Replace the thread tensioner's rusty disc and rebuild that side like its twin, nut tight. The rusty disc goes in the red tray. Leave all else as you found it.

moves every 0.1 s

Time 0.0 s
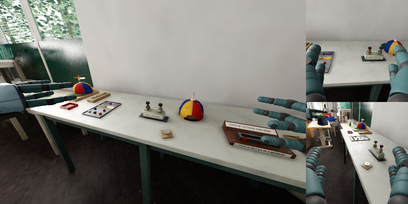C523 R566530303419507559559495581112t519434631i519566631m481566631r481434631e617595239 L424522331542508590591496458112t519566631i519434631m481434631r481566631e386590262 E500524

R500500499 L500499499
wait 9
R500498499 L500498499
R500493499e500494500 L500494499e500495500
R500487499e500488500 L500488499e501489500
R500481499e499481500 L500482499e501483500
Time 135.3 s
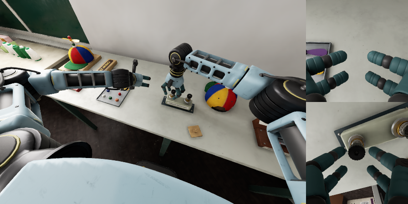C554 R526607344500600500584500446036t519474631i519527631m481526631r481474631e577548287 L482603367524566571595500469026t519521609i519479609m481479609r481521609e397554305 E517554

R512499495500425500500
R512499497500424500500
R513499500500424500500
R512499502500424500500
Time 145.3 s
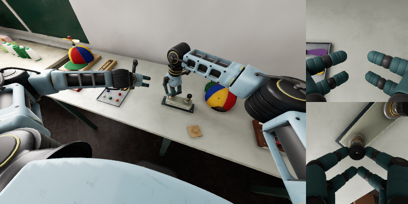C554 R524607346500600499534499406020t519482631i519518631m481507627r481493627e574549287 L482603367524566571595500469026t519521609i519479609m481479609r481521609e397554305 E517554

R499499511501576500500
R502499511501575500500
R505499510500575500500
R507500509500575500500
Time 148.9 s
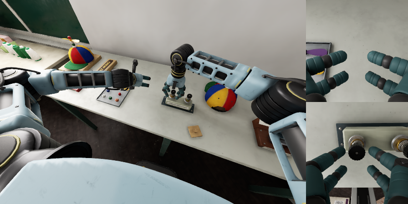C554 R527607343500600500597500477036t519474631i519526631m481526631r481474631e578549286 L482603367524566571595500469026t519521609i519479609m481479609r481521609e397554305 E517554

R512500498500425500500
R513500501500425500500
R512500503500424500500
R511499506500424500500
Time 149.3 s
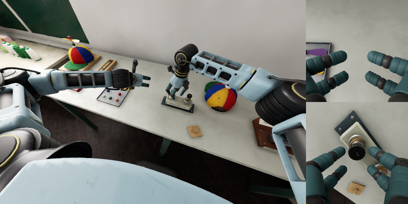C554 R531607344500600500579500561036t519474631i519526631m481526631r481474631e581549285 L482603367524566571595500469026t519521609i519479609m481479609r481521609e397554305 E517554

R508499508500424500500
R506499509500424500500
R503500510501424500500t500512500i500488500m500488500r500512500
R501500510501424500500
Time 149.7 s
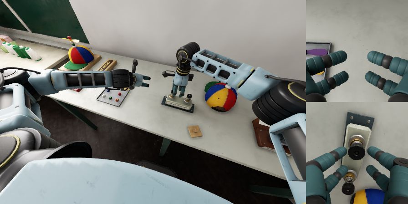C554 R533607347500600500513500599032t519476631i519525631m481524631r481476631e579550286 L482603367524566571595500469026t519521609i519479609m481479609r481521609e397554305 E517554

R500500508501438500500t500511500i500488500m500488500r500512500
R500499505500462500500t500502498i500495497m500497498r500503498
Rt500507496i500486494m500491495r500509495
R501500500500495500500t500513493i500478489m500485491r500515491
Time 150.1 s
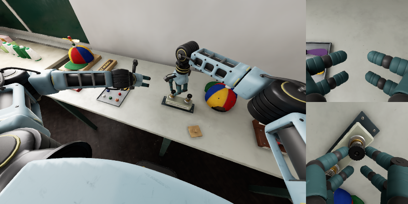C554 R533607350500600499458500591022t519481631i519519631m481511629r481489629e577550287 L482603367524566571595500469026t519521609i519479609m481479609r481521609e397554305 E517554

hold
Rt499516494i500477490m500488495r500512495
Rm500492497r500508497
hold
Rm500492496r500508496
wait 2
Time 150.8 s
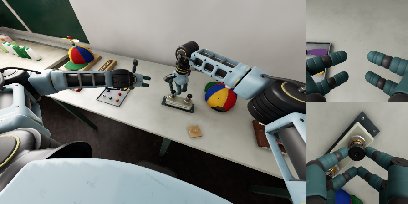C554 R533608350500600500457500591021t518481630i519518631m481506626r481494626e577550287 L482603367524566571595500469026t519521609i519479609m481479609r481521609e398554305 E517554

R503499495500525500500
R503499491500550500500
R503499488500569500500
R500498487500575500500
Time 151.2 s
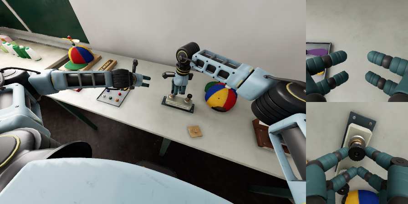C554 R533608347500600500511500599021t518481630i519518631m481506626r481494626e579550286 L482603367524566571595500469026t519521609i519479609m481479609r481521609e397554305 E517554

R498498487500576500500
R495498488500576500500
R493499489500576500500
R491499491500576500500
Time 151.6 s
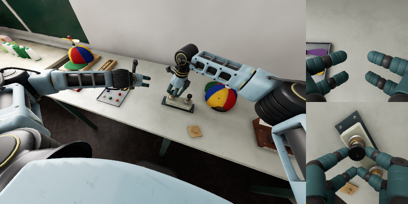C554 R531608344500600500584500554021t518481630i519518631m481506626r481494626e581550285 L482603367524566571595500469026t519521609i519479609m481479609r481521609e397554305 E517554

R490498494500576501500e495497502
R489498496500576501500e492497503
R489498499500575501500e489498504
R489499501500575500500e487498504 Le501501501
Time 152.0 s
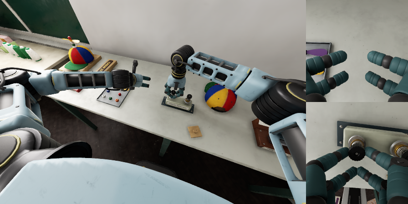C554 R527608343500600500595500468021t518481630i519518631m481506626r481494626e579550286 L482604367524566571595500469026t519521609i519479609m481479609r481521609e397554305 E517554

R490498504500575500500
R491498506500576500500
R493498508501576500500
R495498509501574500500
